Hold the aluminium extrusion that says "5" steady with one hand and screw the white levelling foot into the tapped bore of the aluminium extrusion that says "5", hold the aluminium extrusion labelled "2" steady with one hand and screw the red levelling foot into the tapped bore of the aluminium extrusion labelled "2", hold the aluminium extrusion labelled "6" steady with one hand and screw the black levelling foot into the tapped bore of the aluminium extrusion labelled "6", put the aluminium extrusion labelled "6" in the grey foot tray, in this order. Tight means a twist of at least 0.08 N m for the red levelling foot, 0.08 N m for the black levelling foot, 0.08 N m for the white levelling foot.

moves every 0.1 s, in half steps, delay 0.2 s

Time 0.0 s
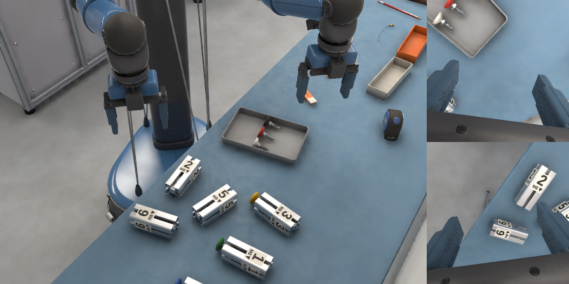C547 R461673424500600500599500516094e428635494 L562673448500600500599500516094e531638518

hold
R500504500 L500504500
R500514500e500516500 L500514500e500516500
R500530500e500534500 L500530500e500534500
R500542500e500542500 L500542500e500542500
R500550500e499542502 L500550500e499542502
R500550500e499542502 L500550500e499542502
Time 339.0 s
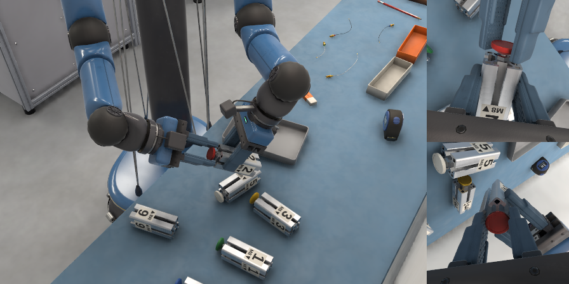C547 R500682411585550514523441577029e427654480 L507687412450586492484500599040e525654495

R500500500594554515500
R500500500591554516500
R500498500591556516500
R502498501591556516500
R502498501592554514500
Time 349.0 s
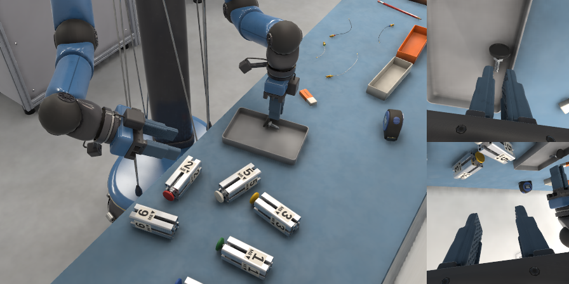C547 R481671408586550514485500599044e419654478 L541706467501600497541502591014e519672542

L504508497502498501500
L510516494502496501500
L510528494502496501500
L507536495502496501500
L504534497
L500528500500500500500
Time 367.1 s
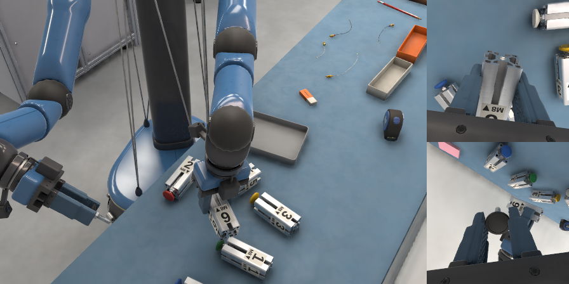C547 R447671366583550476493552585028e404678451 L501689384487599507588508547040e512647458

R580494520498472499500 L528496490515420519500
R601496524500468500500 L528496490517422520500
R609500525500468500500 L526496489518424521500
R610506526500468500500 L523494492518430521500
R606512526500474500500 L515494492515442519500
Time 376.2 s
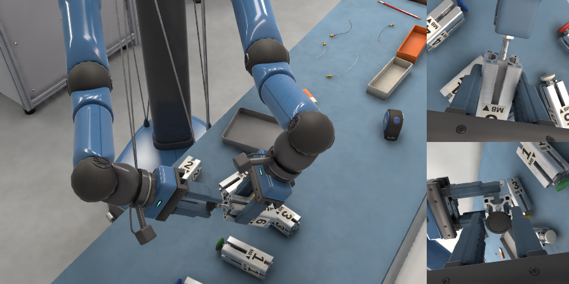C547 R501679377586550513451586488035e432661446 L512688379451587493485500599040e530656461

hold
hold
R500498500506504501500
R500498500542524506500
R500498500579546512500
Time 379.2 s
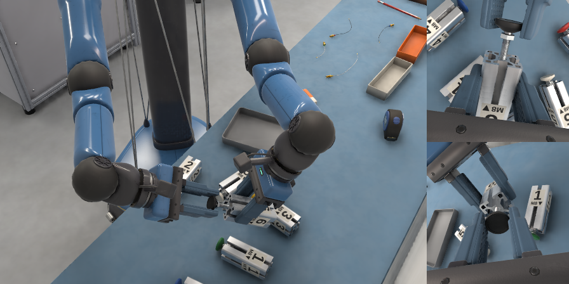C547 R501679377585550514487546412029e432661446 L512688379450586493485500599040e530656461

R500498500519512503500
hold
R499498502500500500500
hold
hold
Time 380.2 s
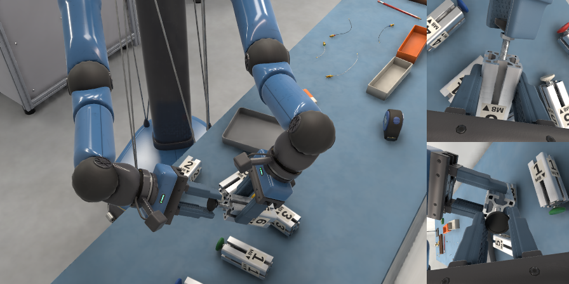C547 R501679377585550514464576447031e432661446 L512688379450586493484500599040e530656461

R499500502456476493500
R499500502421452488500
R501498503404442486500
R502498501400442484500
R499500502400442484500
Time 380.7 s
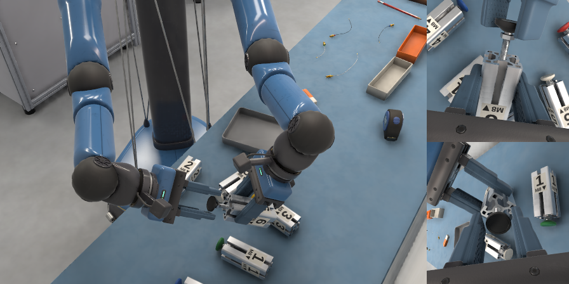C547 R501679377585550514480556420035e432661446 L512688379451587493485500599040e530656461

R499500502400440484500
R499500502400440484500
R500498500400440484500
R500498500400440484500
R500498500400440484500
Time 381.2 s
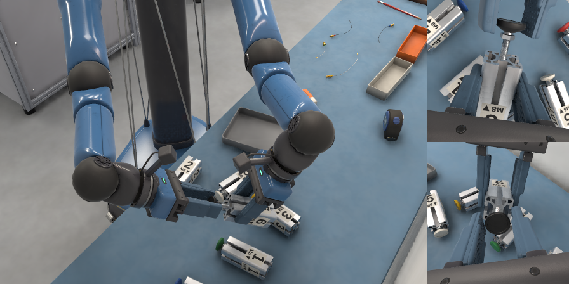C547 R501679377585551514535465413035e432661446 L512688379451587493485500599040e530656461

R499498502400442484500
R499498502400442484500
R499500502400440484500
R500498500400440484500
R500498500400442484500
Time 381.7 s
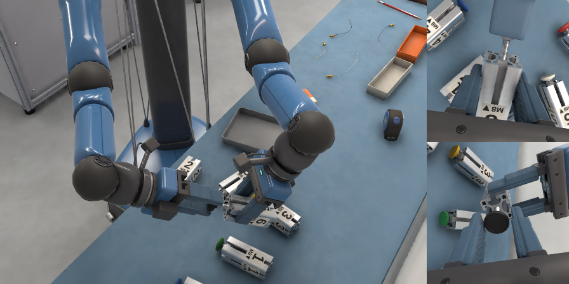C547 R501679377585551513551414505035e432661446 L512688379451587493485500599040e530656461

R499498502400442484500
R501500503399442485500
R500498500399442485500
R500498500402440485500
R499498502400440484500
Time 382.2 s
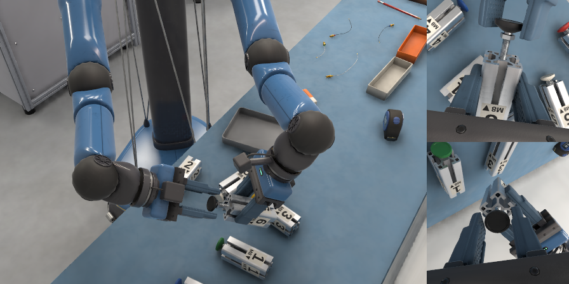C547 R501679377585551513510461591035e432662447 L512688379451587493485500599040e530656461

R499498502400442484500
R500500500400442484500
R500498500400440484500
R501498503400440484500
R499498502400442484500
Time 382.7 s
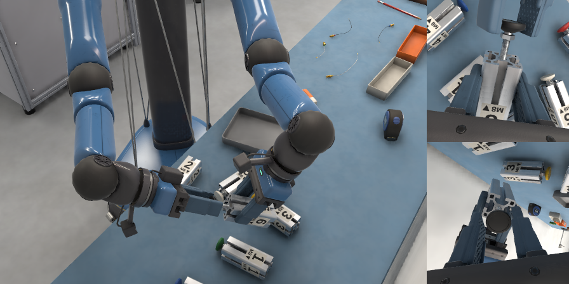C547 R501679377585550513458552575035e432662447 L512688379451587493485500599040e530656461

R499500502406446485500
R500498500442466490500
R500498500481488497500
hold
hold
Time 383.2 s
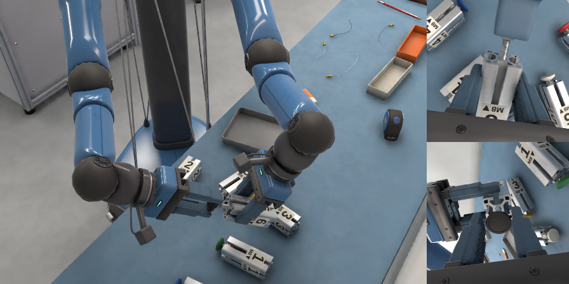C547 R501679377586550513451587489035e432662446 L512688379451587493485500599040e530656461

R499500502500500500492
hold
hold
hold
R502496501506504501500
R502498501542526506500
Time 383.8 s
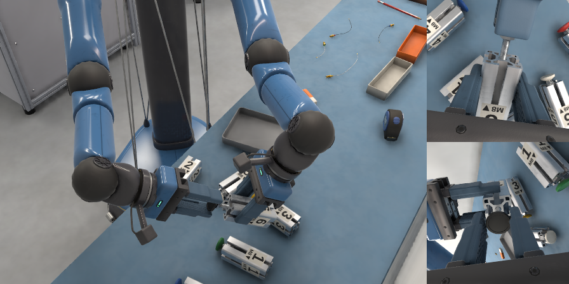C547 R501679377585550513451586488029e432661446 L512688379451587493485500599040e530656461

R502498501581548513500
R501498503598556515500
R501496503600558516500
R502498501600558516500
R502498501600558516500
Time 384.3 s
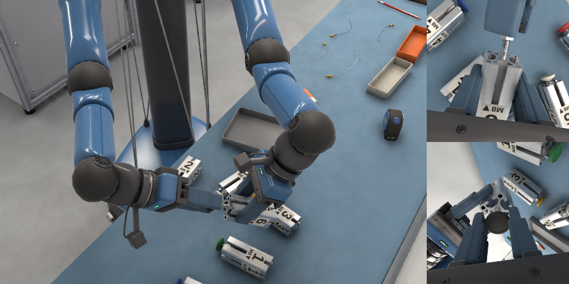C547 R501679377585550513450574545029e432661446 L512688379450587493485500599040e530656461

R502498501600560516500
R501498503600560516500
R502498501600558516500
R500498500601558515500
R502496501600560516500
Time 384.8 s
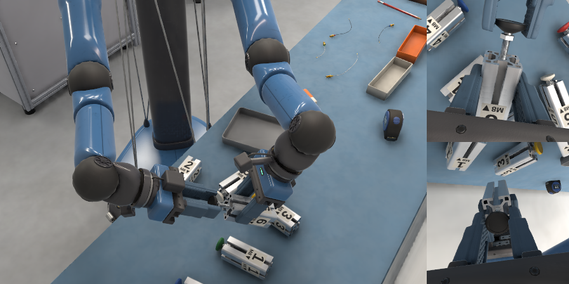C547 R501679377585551513484501599029e432662446 L512688379450586492485500599040e530656461

R502498501600560516500
R502498501598558515500
R500498500598558515500
R500498500600560516500
R500498500600560516500
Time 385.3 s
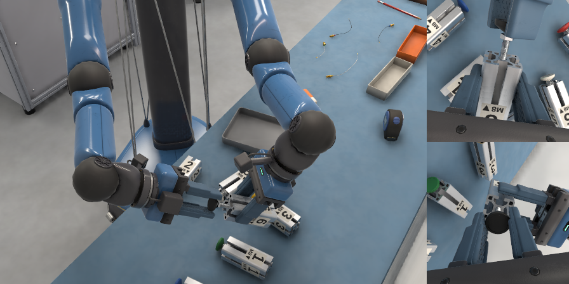C547 R501679377585550514541419541029e432661446 L512688379450586492484500599040e530656461

R502498501601558515500
R502498501601558515500
R500496500600560516500
R500498500600560516500
R502498501598558515500
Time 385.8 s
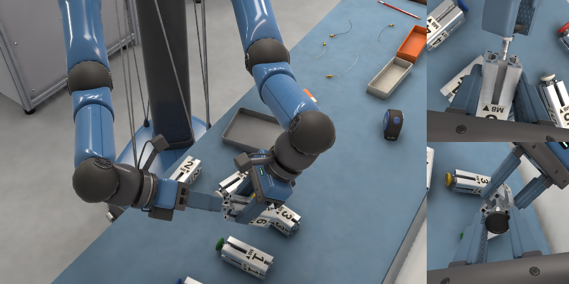C547 R501679377586550514546438436029e432661446 L512688379450587493484500599040e530656461

R502498501600558516500
R502498501600560516500
R502498501600560516500
R500498500600560516500
R500496500592554514500
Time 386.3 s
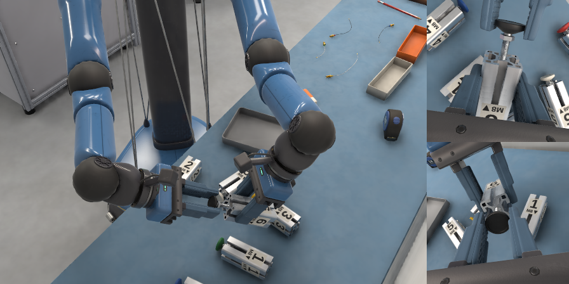C547 R501679377585550513499528404029e432662446 L512688379450586492484500599040e530656461

R502498501557534507500
R502498501519512503500
hold
hold
R499498502500500500506
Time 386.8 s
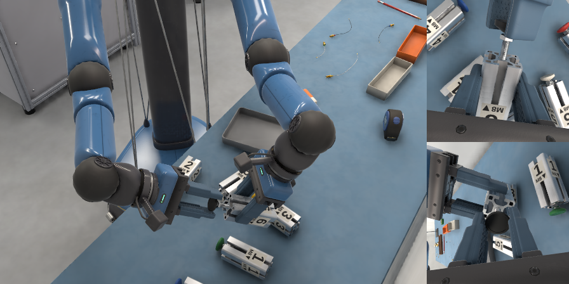C547 R501679377585550513463576447029e432661446 L512688379450586493484500599040e530656461

hold
hold
hold
R500498500476486494500
R500498500436462489500
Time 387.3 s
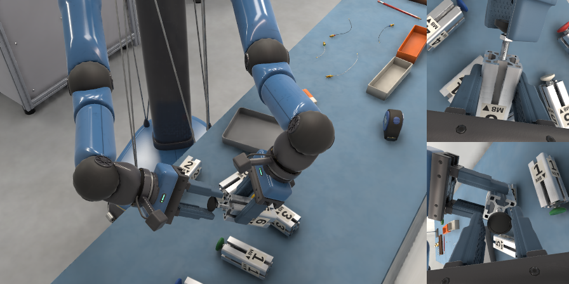C547 R501679377585550513463576447035e432661446 L512688379451587493485499599040e530656461

R499500502410448487500
R501500503402442485500
R501500503400440484500
R499498502400440484500
R499500502400440484500
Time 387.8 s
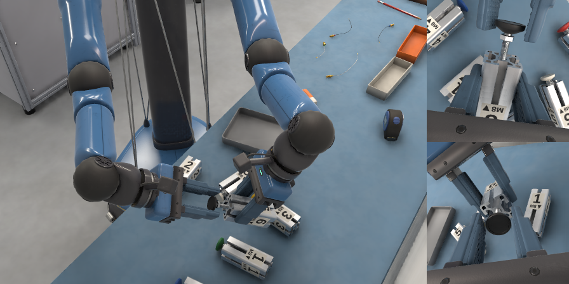C547 R501679377585550514502522403035e432661446 L512688379451587493485500599040e530656461

R500500500400442484500
R500498500400442484500
R499498502400440484500
R499498502400440484500
R499500502400440484500
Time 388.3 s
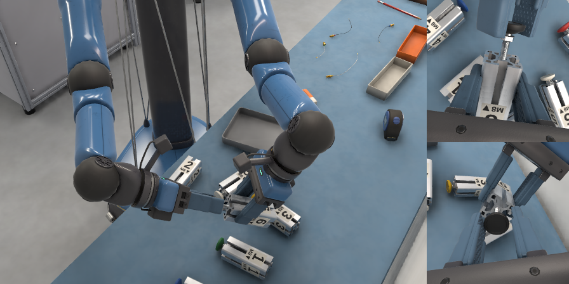C547 R501679377585551514548435442035e432661446 L512688379451587493485500599040e530656461

R499500502400440484500
R500498500400440484500
R500498500400442484500
R499500502400442484500
R499500502400440484500
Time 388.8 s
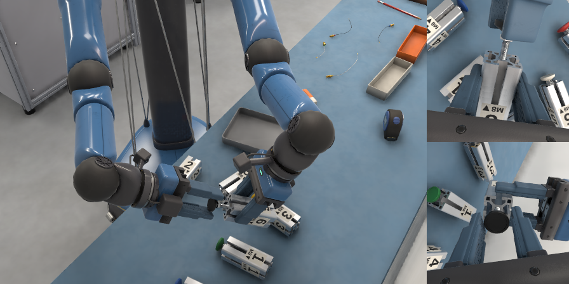C547 R501679377585551514540421547035e432660446 L512688379451587493485500599040e530656461

R500498500400440484500
R500498500400442484500
R501500503400442484500
R501500503400442484500
R500498500400440484500
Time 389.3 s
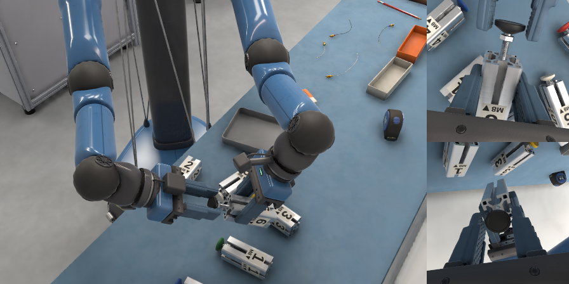C547 R501679377585551513486497599035e432661446 L512688379451587493485500599040e530656461

R500498500400440484500
R500498500400442484500
R499500502400442484500
R499498502400442484500
R500498500423454487500
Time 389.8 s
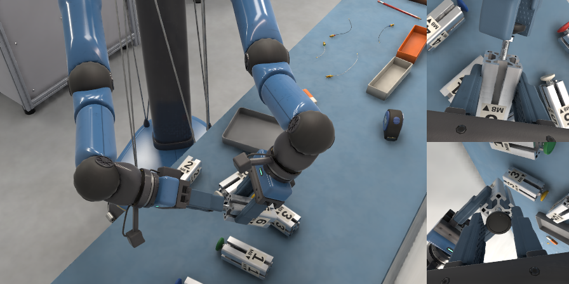C547 R501680377585551513449577539035e432662447 L512688379451587493485500599040e530656461

R500498500464478495500
hold
R499500502498500499500
hold
hold
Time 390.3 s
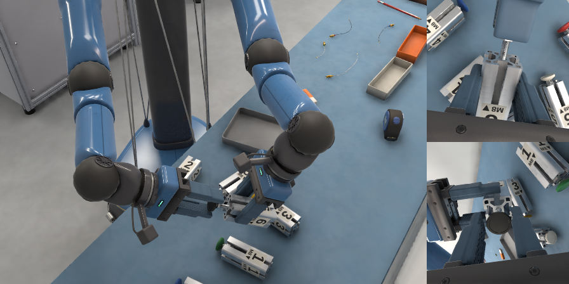C547 R501679377585551513451586488035e432661446 L512688379451587493485500599040e530656461

R500498500500500500492
hold
R501498503
hold
R501498503523514503500
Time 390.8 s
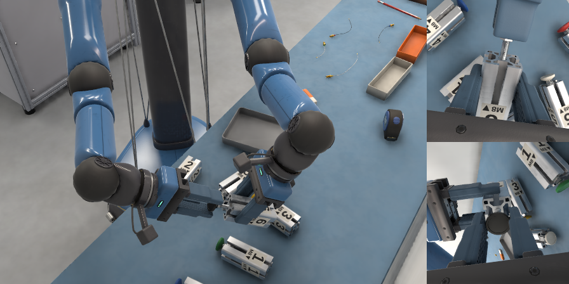C547 R501680377585550513451586487029e432662446 L512688379451587493485500599040e530656461

R499498502564538511500
R499498502592552514500 L500498500500498500500
R501498503598558515500
R502498501600558516500
R501498503601558515500
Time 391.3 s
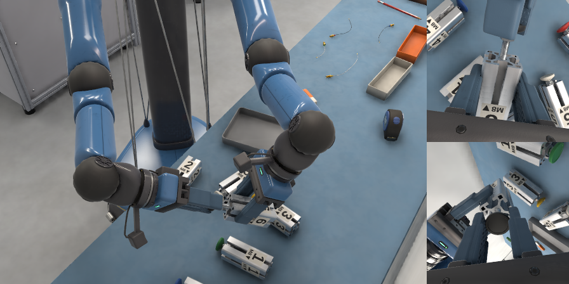C547 R501680377585551513448578535029e432662446 L512688379450586493485500599040e530656461

R501496503601558515500
R501498503600558516500
R500496500600558516500
R502498501600560516500
R502498501600560516500
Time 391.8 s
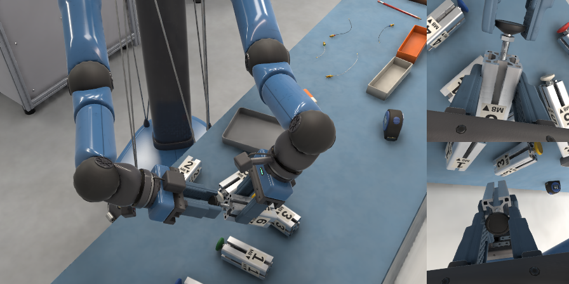C547 R501680377585551514484501599029e432661446 L512687379450586492484500599040e530656461

R500498500601558515500
R500498500601558515500
R500498500600558516500
R499498502600560516500
R499498502600560516500
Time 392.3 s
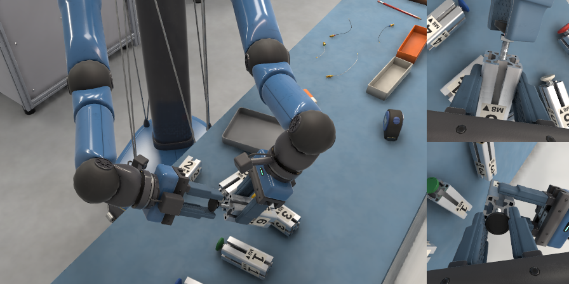C547 R501680377586550514541418541029e432660446 L512688379450586492484499599040e530656461

R500498500600558516500
R500498500600558516500
R500498500600560516500
R500498500598558515500
R500498500600558516500
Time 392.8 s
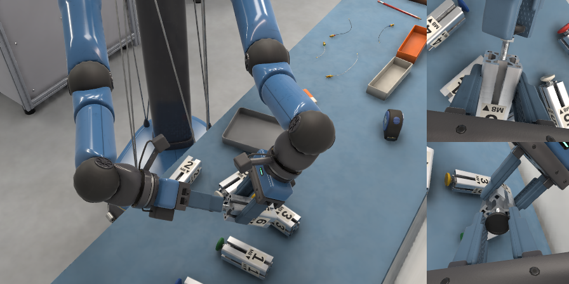C547 R501679377586550514546438436029e432661446 L512688379450586492484500599040e530656461

R500498500600560516500
R500498500600560516500
R499498502600560516500
R499498502600560516500
R502500501598558515500
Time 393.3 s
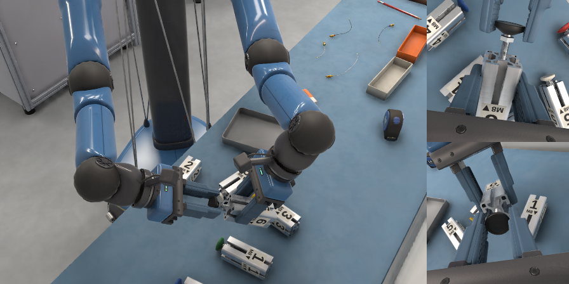C547 R502679377586550513505518402029e432661446 L512688379450587492484500599040e530656461

R500498500578546511500
R499498502537522506500
R499498502
hold
hold
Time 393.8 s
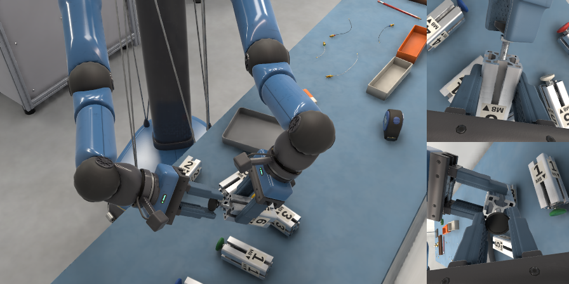C547 R502679377586550513463576447029e432662447 L512688379450586493484500599040e530656461

R499498502498500499506
hold
R499498502500500500500
hold
hold
hold
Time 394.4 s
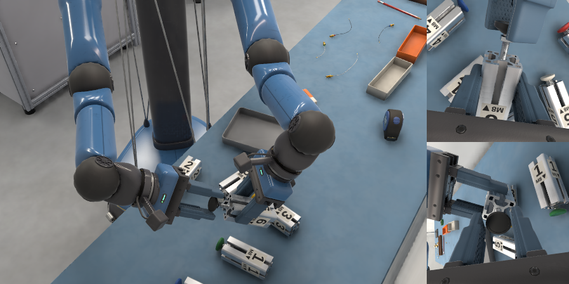C547 R502679377586550513464576446035e432662447 L512688379451587492484500599040e530656461

R500498500477486497500
R500498500436462489500
R501498503409446484500
R499500502402442485500
R499500502400442484500
R499498502400442484500
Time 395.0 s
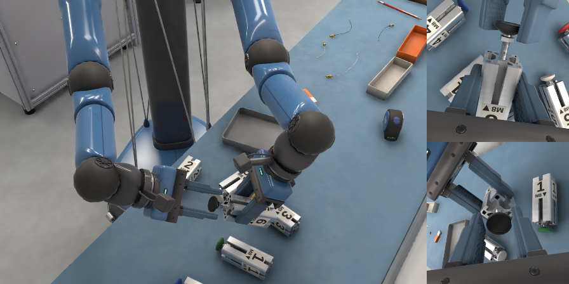C547 R502679377586550513486548414035e432662446 L512688379451587492484500599040e530656461

R499500502400442484500
R500498500400440484500
R500498500400440484500
R501498503400442484500
R501500503400442484500
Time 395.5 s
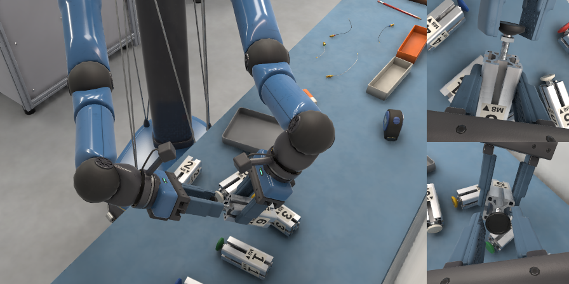C547 R502679377586550514539457419035e432661446 L512688379451587492484500599040e530656461

R499500502400440484500
R499498502400440484500
R500500500400442484500
R500500500400442484500
R499498502400440484500
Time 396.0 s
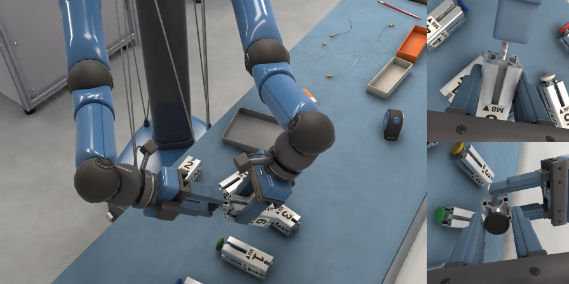C547 R502679378585550515548414516035e432660446 L512688379451587492484500599040e530656461

R499498502400440484500
R500498500400442484500
R500500500400442484500
R500500500400440484500
R499498502400440484500
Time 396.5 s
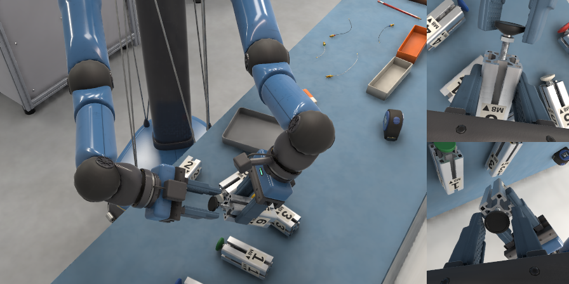C547 R501679377585551514503469595035e433660446 L512688379451587492484500599040e530656461

R499496502400442484500
R500498500398442483500
R502500501400442484500
R502498501400442484500
R499498502400440484500
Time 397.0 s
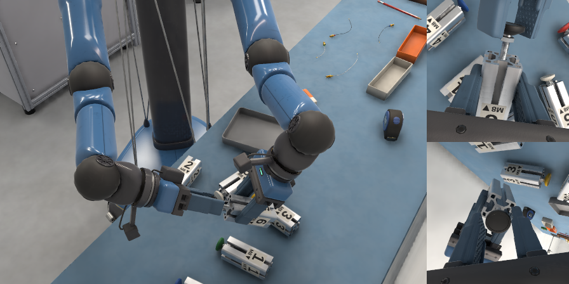C547 R501679377585551513454559566035e432662447 L512688379451587492484500599040e530656461

R499498502423454487500
R500498500463478494500
hold
hold
hold
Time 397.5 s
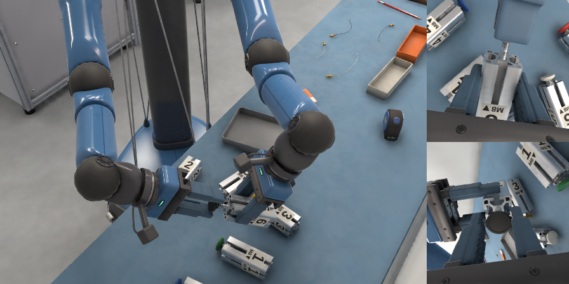C547 R502680377585551513451586487035e432662447 L512688379451587492484500599040e530656461

R499498502500500500491
hold
hold
hold
hold
hold
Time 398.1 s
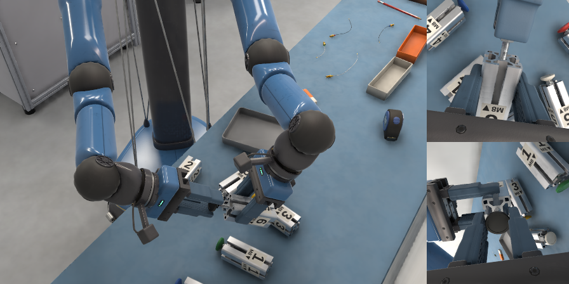C547 R501680377585551513451586487029e432662447 L512688379450587492484500599040e530656461

R502498501523514503500
R501498503565538509500
R501498503592554514500
R499498502598558515500
R502498501600558516500
R502498501600558516500
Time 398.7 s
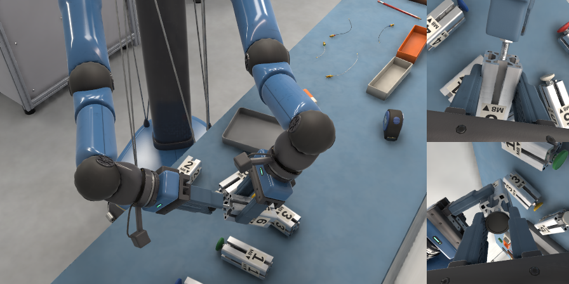C547 R502680377585551513447582524029e432662447 L512688379450587493484500599040e530656461

R501498503600560516500
R501498503600560516500
R500498500600560516500
R500498500600558516500
R502498501600558516500
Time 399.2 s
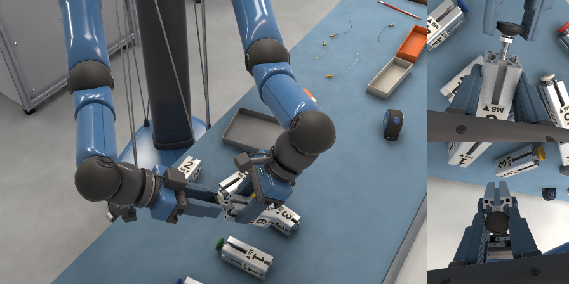C547 R502680378585551514478510597029e433661446 L512688379450586492485500599040e530656461

R502498501600560516500
R501498503600560516500
R501498503600558516500
R500498500600558516500
R500498500599558518500
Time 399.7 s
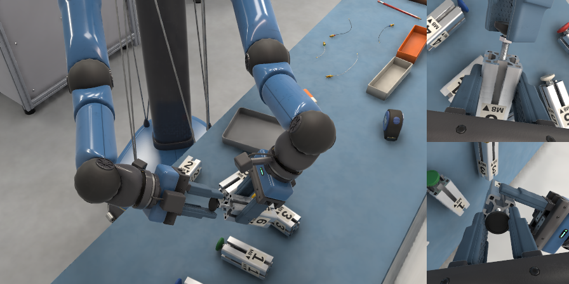C547 R502680378585550515537422550029e433660446 L512688379450586492484500599040e530656461

R502498501599558518500
R501498503600560516500
R501498503600560516500
R500498500600558516500
R502498501600558516500
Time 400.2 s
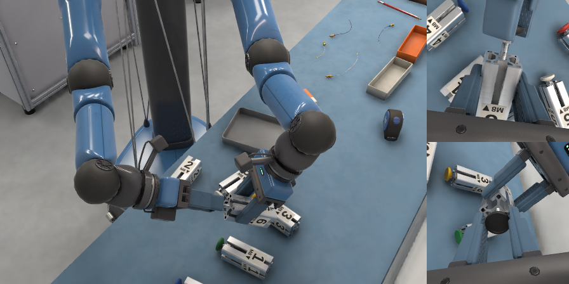C547 R502679377586549515549432445029e432660446 L512687379450586492484500599040e530656461

R502498501600558516500
R502498501600558516500
R500498500600560516500
R499498502599560518500
R501498503599558518500
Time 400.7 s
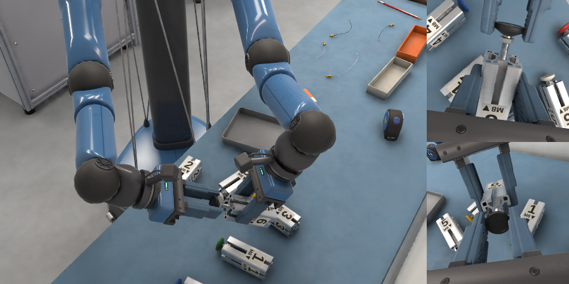C547 R502679377586549514505519402029e432661446 L512687379450586492484500599040e530656461

R502498501577546513500
R502498501536522505500
R500498500509506500500
hold
hold
